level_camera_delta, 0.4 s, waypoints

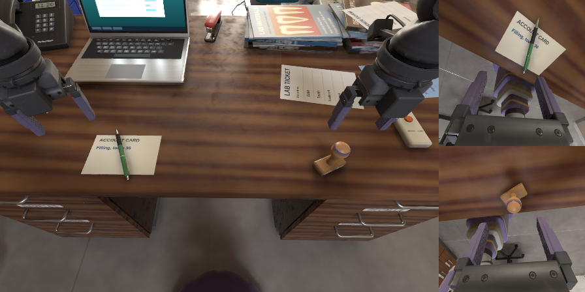R 223 263 226, 0 100 0, 100 0 -1, 68. L -254 268 234, 1 100 0, 91 -1 42, 68. Camera 400, 0 83 56, 100 0 0

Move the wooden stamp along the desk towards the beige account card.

R504534496500500500500 L499500500499500501500
